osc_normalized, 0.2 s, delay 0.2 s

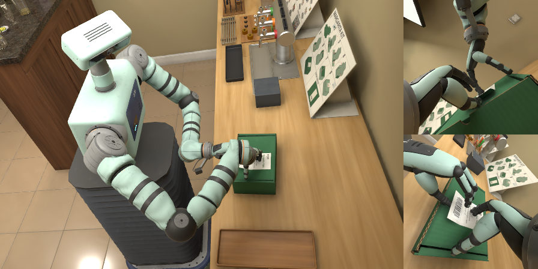R 477 -104 90, -3 -6 -100, 50 87 -6, 81, tips 12 -8 104, 18 87 105, 6 86 105. L 446 -63 99, 80 -16 -57, -59 -5 -81, 24, tips 11 -18 104, 18 -55 105, 4 -54 105. Base. Camera 511 -917 1116, -15 69 -71, 98 4 -18

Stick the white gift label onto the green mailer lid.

[0.000, 0.000, 0.000, 0.000, 0.000, 0.000, -1.00, 0.000, 0.000, 0.000, 0.000, 0.000, 0.000, 0.006, 0.005, 0.003, -0.009, 0.001, 0.003, 0.000, 0.000, 0.000, 0.20, 0.004, 0.009, -0.002, 0.000, 0.000, 0.000, 0.000, 0.000, 0.000, 0.000, 0.000, 0.000]
